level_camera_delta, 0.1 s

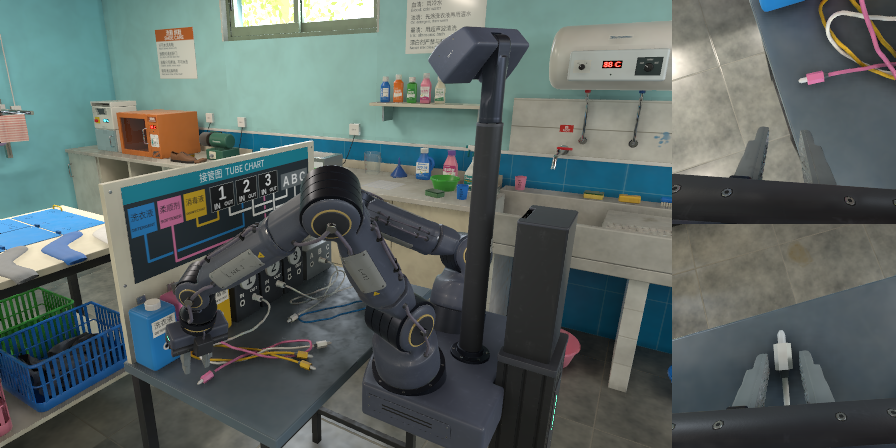R 100 671 1500, 32 89 32, 72 0 -70, 30. L -296 575 848, -20 94 29, 83 0 56, 30. Base. Camera 691, 0 31 95, 100 1 0

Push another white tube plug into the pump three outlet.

R501504501501500500470 L500500500 B500500500
